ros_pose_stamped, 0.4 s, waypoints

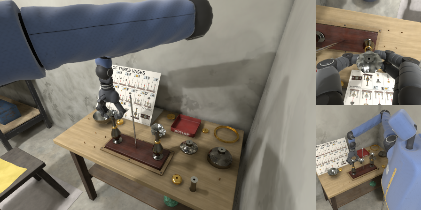R 393 -643 922, 1 0 -100, 87 50 1, 24, tips 0 -24 158, 15 21 160, -15 23 161. Base. Camera -375 -378 1493, 67 -50 -54, -61 -79 -2
pose: {position: {x: 0.3935, y: -0.6434, z: 0.9217}, orientation: {x: 0.500, y: 0.866, z: 0.005, w: 0.003}}
gripper: {position: 0.0239}
thumb: {thumb_x: 0.0000, thumb_y: -0.0243, thumb_z: 0.1583}
index: {index_x: 0.0152, index_y: 0.0215, index_z: 0.1598}
middle: {middle_x: -0.0152, middle_y: 0.0227, middle_z: 0.1606}
base: {forward: 0.0000, left: 0.0000, turn_left: 0.000}

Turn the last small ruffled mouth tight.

pose: {position: {x: 0.3938, y: -0.6452, z: 0.9217}, orientation: {x: 0.131, y: 0.991, z: 0.007, w: 0.000}}
gripper: {position: 0.0241}
thumb: {thumb_x: 0.0000, thumb_y: -0.0242, thumb_z: 0.1584}
index: {index_x: 0.0152, index_y: 0.0224, index_z: 0.1598}
middle: {middle_x: -0.0152, middle_y: 0.0221, middle_z: 0.1604}
base: {forward: 0.0001, left: 0.0001, turn_left: 0.000}
